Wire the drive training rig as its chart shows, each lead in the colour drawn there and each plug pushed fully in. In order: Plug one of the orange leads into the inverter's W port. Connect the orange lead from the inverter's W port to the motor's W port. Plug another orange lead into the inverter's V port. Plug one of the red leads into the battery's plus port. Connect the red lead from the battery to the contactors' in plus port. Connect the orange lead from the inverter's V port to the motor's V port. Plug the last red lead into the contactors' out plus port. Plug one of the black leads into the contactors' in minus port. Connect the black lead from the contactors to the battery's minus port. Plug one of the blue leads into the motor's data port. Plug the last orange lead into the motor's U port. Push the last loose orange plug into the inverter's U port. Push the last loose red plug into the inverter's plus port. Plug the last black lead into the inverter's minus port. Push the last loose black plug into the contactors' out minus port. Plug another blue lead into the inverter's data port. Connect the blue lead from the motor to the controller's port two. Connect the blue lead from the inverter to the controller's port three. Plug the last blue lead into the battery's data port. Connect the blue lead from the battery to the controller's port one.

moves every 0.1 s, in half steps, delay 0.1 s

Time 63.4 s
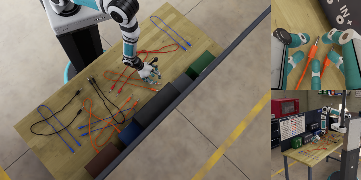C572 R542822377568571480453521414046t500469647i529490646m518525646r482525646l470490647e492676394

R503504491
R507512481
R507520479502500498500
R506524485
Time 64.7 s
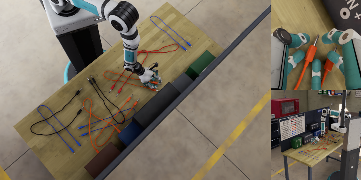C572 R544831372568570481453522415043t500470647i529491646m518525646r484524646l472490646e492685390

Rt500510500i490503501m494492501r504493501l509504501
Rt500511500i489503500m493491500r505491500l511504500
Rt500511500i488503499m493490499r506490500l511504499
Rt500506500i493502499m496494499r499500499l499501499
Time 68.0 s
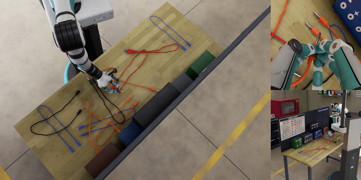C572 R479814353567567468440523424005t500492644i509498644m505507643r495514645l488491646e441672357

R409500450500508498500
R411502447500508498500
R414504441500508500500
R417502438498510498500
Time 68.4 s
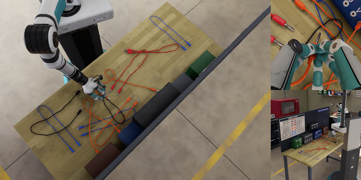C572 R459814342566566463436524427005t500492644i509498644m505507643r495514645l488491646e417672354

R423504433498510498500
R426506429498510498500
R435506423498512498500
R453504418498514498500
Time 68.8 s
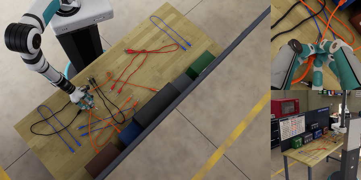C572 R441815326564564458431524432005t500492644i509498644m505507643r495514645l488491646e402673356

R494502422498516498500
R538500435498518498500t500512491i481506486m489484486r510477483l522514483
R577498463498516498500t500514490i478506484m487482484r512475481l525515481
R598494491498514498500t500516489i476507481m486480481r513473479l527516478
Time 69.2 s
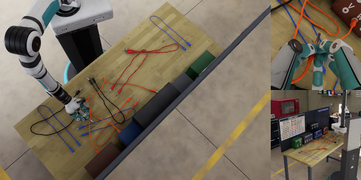C572 R439816309560563450424525440004t500493643i509498644m504507643r496514645l488491645e404676354

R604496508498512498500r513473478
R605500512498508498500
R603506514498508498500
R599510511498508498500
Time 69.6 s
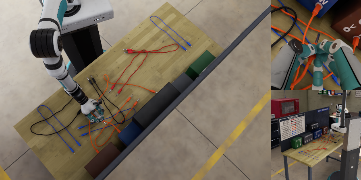C572 R461816308556561444419525447004t500493643i509498643m504507643r496514645l489491645e425676353

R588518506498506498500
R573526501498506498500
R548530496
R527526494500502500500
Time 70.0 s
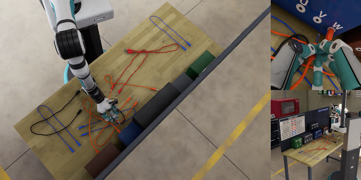C572 R481821309553560440417525451004t500493643i509498643m504507643r496514645l489491645e444682355

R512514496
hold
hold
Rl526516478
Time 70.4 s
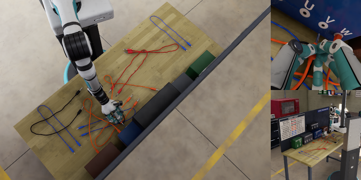C572 R485825308553560440416525452004t500493643i509498643m504507643r496514645l489491645e448686356

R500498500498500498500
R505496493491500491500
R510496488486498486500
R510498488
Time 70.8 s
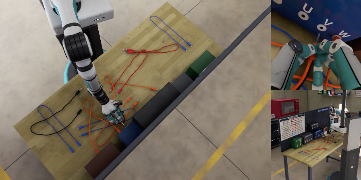C572 R486824307555555437417526450004t500493643i509498643m504507643r496514645l489491645e448687355

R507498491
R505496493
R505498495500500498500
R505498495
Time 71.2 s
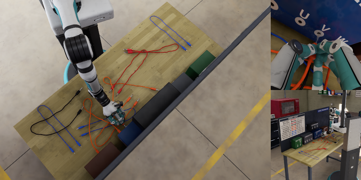C572 R488824304557552437418527449004t500493643i509498643m504507643r496514645l489491645e449690355

R503498495
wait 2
R498498500
hold
R500498500
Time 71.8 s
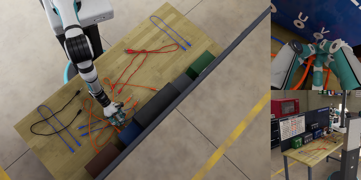C572 R489824303557552437418528449004t500493643i509498643m504507643r496514645l489491645e449690355

R503498495
R509498491
R510498488
R512496486
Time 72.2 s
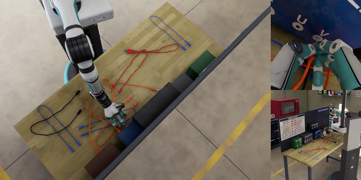C572 R491824302557552437418528449004t500493643i509498643m504507643r496514645l489491645e450691355

R512498484
R514496484
R515496481
R515498481l526517478
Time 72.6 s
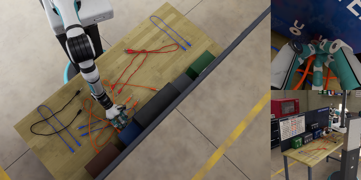C572 R493824300557552437418528449004t500493643i509498643m504507643r496514645l489491645e451691356

R512498486
Rl526516478
hold
hold
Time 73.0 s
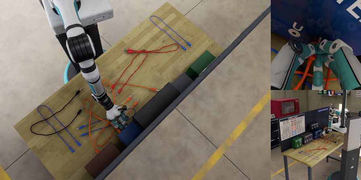C572 R493824299557553437418528449004t500493643i509498643m504507643r496514645l489491645e451691356

hold
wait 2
R507496491t500508495i487504492m493489492r507486491l515508491
R501496496t500499500i499500500m500499500r500499500l501500500
R500496498i501500500m500501500r499500500l499500500
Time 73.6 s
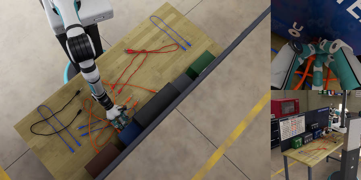C572 R493824299557553437418528449004t500493643i509498644m504507643r495514645l489491645e451691356

R498496500m501501500
R493496507t500500499r500499499l500501499
R486492514t500495501i503499500m503503501r498500500l497502500
R482488517t500490502i507497501m506507502r494503500l493501500
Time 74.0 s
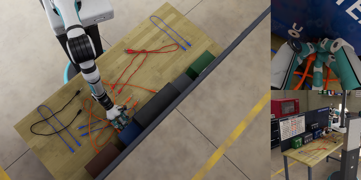C572 R493824299557552437418528449009t500491644i512497645m505509644r494517646l486489646e451691356

R479482520t500486502i511495501m509510502r492505500l490500500
R473472524t500486502i513495502m509512502r489508500l487500500
R472462529t500488501i511496501m508510501r492508500l489500500
R474458528r496504500l494500500
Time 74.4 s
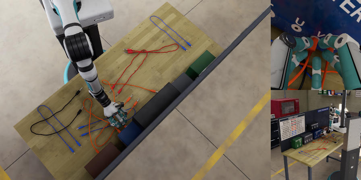C572 R489820304557552436418528449031t500477646i522493646m513518646r486521646l477490646e449686356

R477460524
R486476512i502499500
R494492503
hold
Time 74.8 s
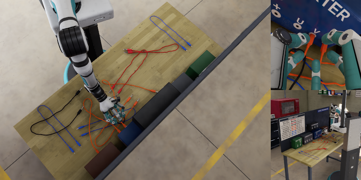C572 R485812308557552436418528449045t500469647i529491646m518524646r482525646l471490646e446678356

R498498502
R497498505
R494494511500506502500
R489492518500512502500
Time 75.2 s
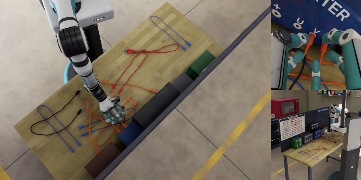C572 R485813308557552436418528449045t500469647i529491646m518525646r482525646l471490646e446678356

R488490528502518502500
R490490536504526501500
R495490543505530503500
R498492549505534503500
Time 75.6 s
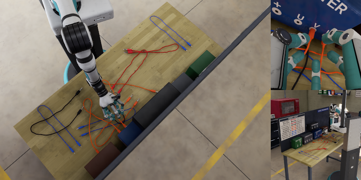C572 R482811314547554430412527461045t500469647i529490646m518525646r482525646l471490646e452675360

R500494551505536503500
R502496550505534503500
R506496548505534503500
R507498545504536501500
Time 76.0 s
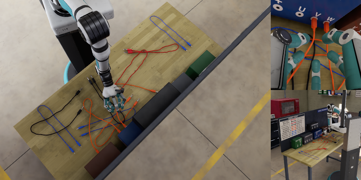C572 R482810324527558423404526486045t500469647i529490646m518525646r482525646l471490646e467672369

R508500547504536501500
R508502547506536501500
R509504545506536501500
R511504543506536501500
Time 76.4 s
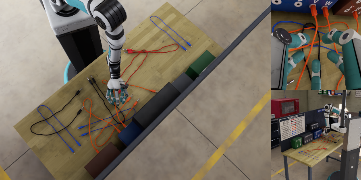C572 R483810335505561421404525513045t500469647i529490646m518525646r482525646l471490646e481670383

R511506543506534501500
R511508543506534499500
R511510541506536499500
R510512539506536499500
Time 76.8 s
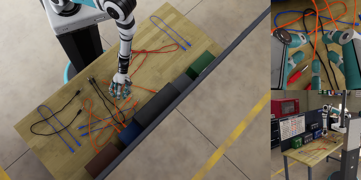C572 R486812344485565425411524539045t500469647i529490646m518525646r482525646l471490646e490670394

R510516537506536497500
R510520535506534497500
R506524527506532499500
R505524521506528497500
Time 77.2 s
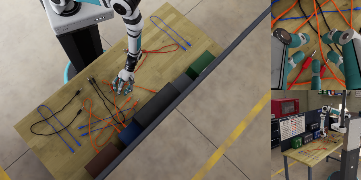C572 R488816353467568435425523562045t500469647i529490646m518525646r482525646l471490646e495673400

R502524514504522497500
R501520508502516498500
R499510504502508500500
hold
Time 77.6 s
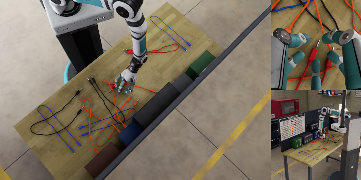C572 R489822356457570443437522575045t500469647i529490646m518525646r482525646l471490646e497678401

R496498501
hold
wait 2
R496498499
hold
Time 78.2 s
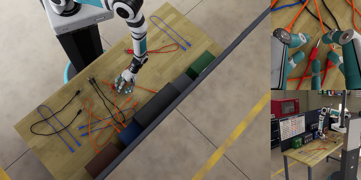C572 R489822356457571444438521575045t500469647i529490646m518525646r482525646l471490646e497678401

hold
hold
R485504504500502498500
R475512506
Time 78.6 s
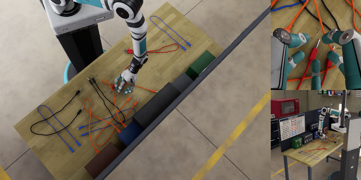C572 R489822356457571444438522575045t500469647i529490646m518525646r482525646l471490646e496678400

R475522506500502500500
R479526505500502500500
R488524504
R494522503
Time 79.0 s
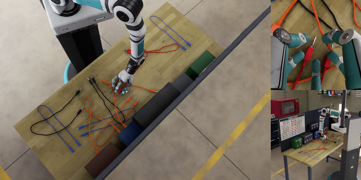C572 R484827357456571445439522576045t500469647i529490646m518525646r482525646l471490646e497682399

R498516502
R498512500
R498506500
Rl499500501
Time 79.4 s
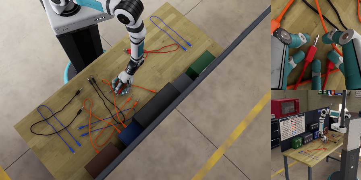C572 R484831357456571445439522576044t500469647i529490646m518525646r484525646l472490646e497686399

Rt500502500i499500500m499499500r499499501l499501501
Rt500505500i496501500m497496500r501497501l502502501
Rt500508500i493502500m495494500r503494501l505503501
Rt500510500i490503500m494492500r504492500l508504501
Rt500511500i489504500m493491500r505491500l510504500
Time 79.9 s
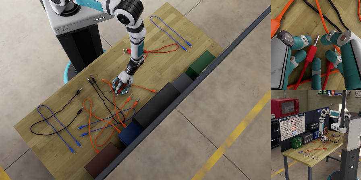C572 R484831357456571445439522576034t500476647i525492646m515520647r486521647l476492647e497686399

Rt500511500i489504500m493490500r506490500l511504500
Rt500505500m497496500r499500499l499500499
Rt500504500i495502500m497496500
Rt500502499i497501498m498497498r503492497l507505497
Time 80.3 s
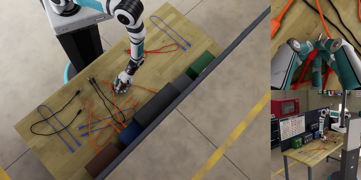C572 R484831357456571445439522576016t500487647i514496647m508512647r490518647l481492648e497686399

Rt500509495i488504492m492489492r510483492l519508492
Rt500516489i479507484m486481483r517474483l529511483
Rt500516489i478507483m487481483r514474481l527513481
Rt500518487i475508480m485478480r515472477l529515477
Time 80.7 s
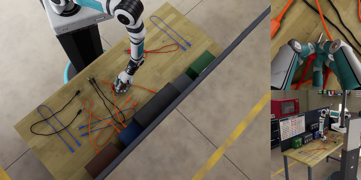C572 R484831357456571445439522576005t500492644i509497644m505507644r495514646l487491646e498686399

Rm485479480
Ri476507481
Rt500515490i479506484m487481483r512475481l525515481
Rt500511493i484505489m490486488r509479486l520513486
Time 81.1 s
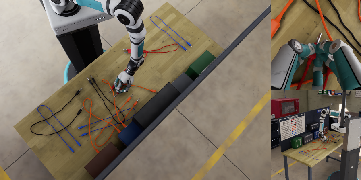C572 R484831357456571445439522576004t500492644i509498643m505507644r496514645l488491646e498686399

hold
R498488502
R498474502500496500500
R501462506498492500500
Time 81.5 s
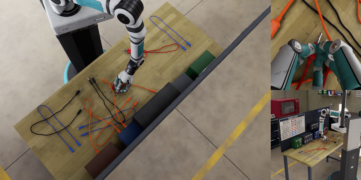C572 R484830357456571444439522576005t500492644i509498644m505507644r496514646l488491646e497685399

R506452509498492500500
R517442516498488500500
R526434524498482500500
R538432535498478500500
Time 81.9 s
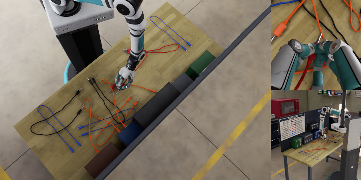C572 R487819360461570440432523570005t500492644i509498644m505507644r496514646l488491646e497676403

R551434543498476502500
R558442549498476502500
R565450552498474500500
R567458554498474500500
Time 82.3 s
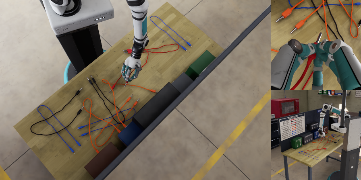C572 R500805369473569433420523556005t500492644i509498644m505507644r496514646l488491646e496663415

R569464554498474500500
R571472554498474500500
R574476555498474500500
R576480557498476500500
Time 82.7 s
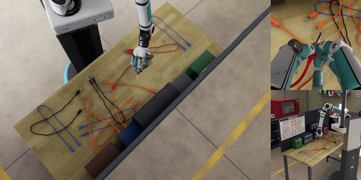C572 R516798381486568428411523538005t500492644i509498644m505507644r496514646l488491646e496658428

R577484555498476500500
R577490555498474500500
R577494555498474498500
R577498553498474498500
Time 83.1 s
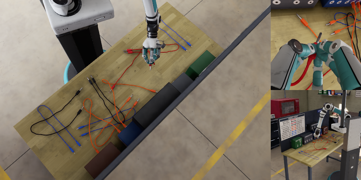C572 R534795393500566425405523520005t500492644i509498644m505507644r496514646l488491646e497658438

R579500550498474500500
R581504550498474500500t500512492i482505487m489484487r510478484l522513484
R579508548498474498500
R580512546500472498500t500514490i480506484m487482484r512476481l524514481
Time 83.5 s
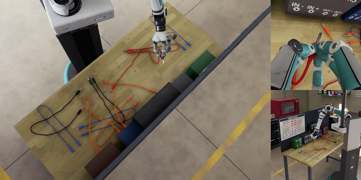C572 R553796405515565425403523501005t500492644i509498644m505507644r496514646l488491646e499662446

R580518544500472498500t500516489i477507482m486480481r513473479l527515478
R580522542498474498500t500517488i476507481m485479480r514473478l528516477
R581526538498474498500
R580534534498474498500
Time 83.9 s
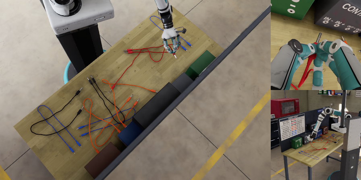C572 R572801415530564429405523481004t500492644i509498643m505507644r496514645l488491646e502671451

R577542528500474498500
R576550518499474496500
R570556509499474496500
R557558499500478498500
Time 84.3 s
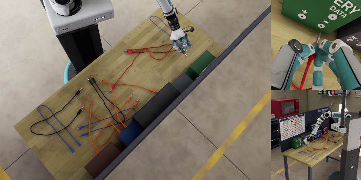C572 R590811420544562435410524463004t500492644i509498643m505507644r496514645l488491646e506685452

R543556491500482498500
R530548487500488498500
R518534485500492498500
R507518491
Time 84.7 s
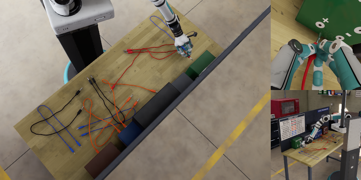C572 R600822419551561440415524453004t500492644i509498643m505507644r496514645l488491646e507700450

Rt500514490i479506484m487481483r512475481l525514480
Rt500510493i484505489m490486488r509479486l520512486
hold
R498496498
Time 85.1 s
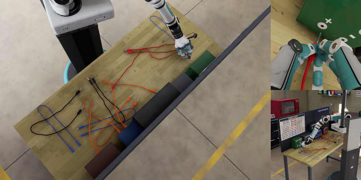C572 R600824418552561441416525452005t500492644i509498644m505507644r496514646l488491646e508703449

R505496493500498500500t500511493l520513485
R511498490
R510498488502498502500
R508498489
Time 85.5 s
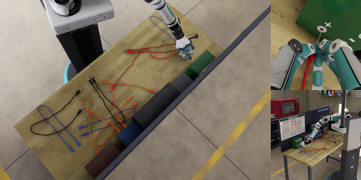C572 R602824417553562441416524451005t500492644i509498644m505507644r496514646l488491646e508704448

R507496491
R503498493
R503498493
R503498495
